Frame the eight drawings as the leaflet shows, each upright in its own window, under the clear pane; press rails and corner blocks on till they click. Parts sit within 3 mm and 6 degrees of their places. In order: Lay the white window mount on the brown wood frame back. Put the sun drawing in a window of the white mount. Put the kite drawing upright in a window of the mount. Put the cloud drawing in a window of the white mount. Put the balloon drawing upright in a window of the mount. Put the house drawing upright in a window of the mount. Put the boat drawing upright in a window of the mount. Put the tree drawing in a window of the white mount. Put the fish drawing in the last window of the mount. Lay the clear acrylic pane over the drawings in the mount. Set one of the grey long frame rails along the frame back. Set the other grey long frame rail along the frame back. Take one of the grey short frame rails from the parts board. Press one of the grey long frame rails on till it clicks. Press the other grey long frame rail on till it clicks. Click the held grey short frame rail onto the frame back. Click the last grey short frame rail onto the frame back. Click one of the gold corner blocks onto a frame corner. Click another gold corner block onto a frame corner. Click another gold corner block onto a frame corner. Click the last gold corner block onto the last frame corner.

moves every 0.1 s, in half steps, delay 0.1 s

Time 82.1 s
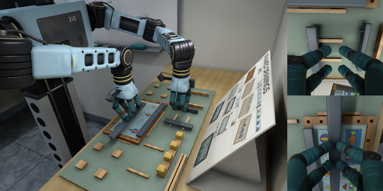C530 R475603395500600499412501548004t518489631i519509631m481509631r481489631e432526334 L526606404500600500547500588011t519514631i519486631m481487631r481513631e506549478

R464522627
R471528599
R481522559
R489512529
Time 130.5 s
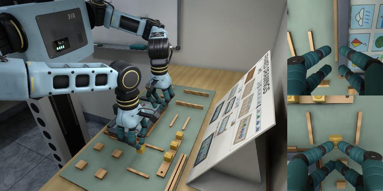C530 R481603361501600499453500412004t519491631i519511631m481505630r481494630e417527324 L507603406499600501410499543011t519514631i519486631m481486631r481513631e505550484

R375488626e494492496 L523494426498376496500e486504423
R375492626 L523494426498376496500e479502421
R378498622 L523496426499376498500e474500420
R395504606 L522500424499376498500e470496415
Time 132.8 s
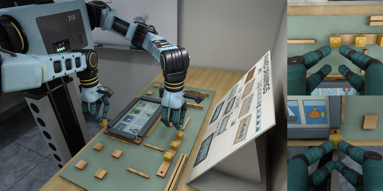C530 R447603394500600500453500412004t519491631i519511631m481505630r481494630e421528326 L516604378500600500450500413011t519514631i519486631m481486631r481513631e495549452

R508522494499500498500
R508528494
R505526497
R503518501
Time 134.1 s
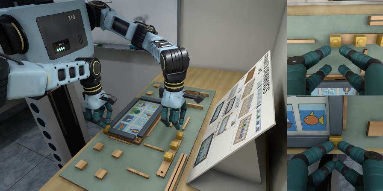C530 R449610393502600500453500412004t519491631i519512631m481505630r481494630e421531326 L516604378500600500450500413011t519514631i519486631m481486631r481513631e495549452

R498524501 L498548501
R498524501 L500538500
R498524501
R498522501
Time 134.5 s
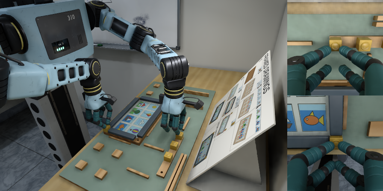C530 R449611393503600499453500412005t519492630i519512630m481505630r481494630e422532326 L515611378500600500452500412011t519514631i519486631m481486631r481514631e493551451

R498512501
R497502499
R497500499
hold
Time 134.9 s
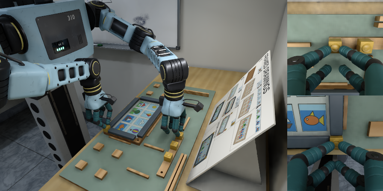C530 R449611393503600499453500412005t519492630i519513630m481505630r481494630e422532326 L516612378500600500452500412011t519514631i519486631m481486631r481514631e492552451

R498500501
Lt500501500
Li500500499
hold
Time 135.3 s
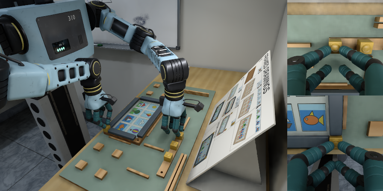C530 R449611393502600500453500412005t519491631i519512631m481505630r481494630e421532326 L516612378500600500452500412011t519514631i519486631m481486631r481514631e493552451

Rt500509496i500485494m500490495r500510495 Lt500495500i500505500m500506500r500495500
Rt500504498i500492497m500497498r500503498 L499500503i500504500
Rt500497500i500499500m500506500r500495500 Lt500495500i500504500m500506500r500495500
Rt500495500i500502500m500509501r500492501 L499502503t500494500i500506500m500506500r500494500
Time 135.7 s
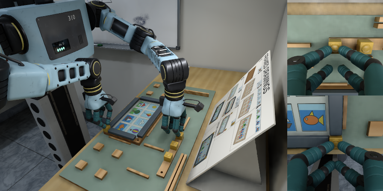C530 R449610393501600500453500412005t519491631i519512631m481505630r481494630e421532326 L516612378500600500452500412008t519512631i519488631m481490631r481511631e493552451

Rt500495500i500503500 Lt500495500r500495500
Ri500504501r500496501 Lt500498499i500503499m500503499r500497499
Rm500502500 Lt500495497i500509496m500508496r500493496
Ri500504501 Lt500491495i500514493m500513493r500488493
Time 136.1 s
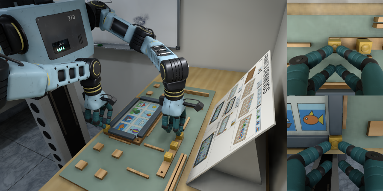C530 R449611393501600500453500412010t519486631i519512630m481514631r481487631e421532326 L516611378500600500452500412004t519510632i519489632m481494632r481507632e493552451

Lt500489495i500515493m500514493r500487493
Lm500513493
Li500515493
Ri500503501
R501498502
R501496502i500502501
R501490502
R498482501i500499500
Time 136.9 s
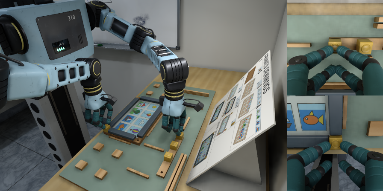C530 R449610393501600500453500412014t519486631i519516631m481514631r481486631e421532326 L516612378500600500452500412004t519510631i519489631m481495631r481506630e493552451

R512474492 L499496503
R535468475i500498499 L499482503
R567470454500498500500 L492470517500506500500
R597474433i500499500 L481464544500516500500
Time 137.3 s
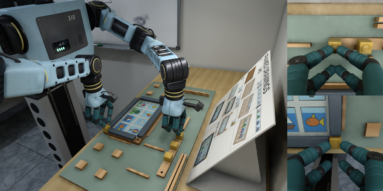C530 R451607392501600500453500412014t519486631i519515631m481514631r481486631e421530325 L516611378500600500452500412004t519510631i519489631m481495631r481506630e493552451

R615478420e499480498 L467466581500536500500e546514591
R625482414e509484505 L454472616501558502500e550518622
R628486410 L445478640501578502500e547514639
R630490409 L440482651503590503500
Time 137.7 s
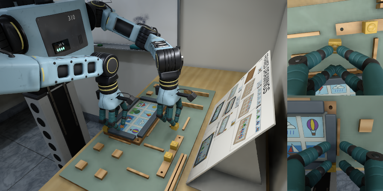C530 R468603380500600500454500411013t519486631i519514631m481514631r481486631e420527325 L512605387501600499439500421004t519510631i519489631m481495631r481506630e499553464

R629494408 L439484654503596501500
R629498408500498500500 L436488653503598503500
R617504415 L436490653503598503500
R599510428 L436492653503600503500
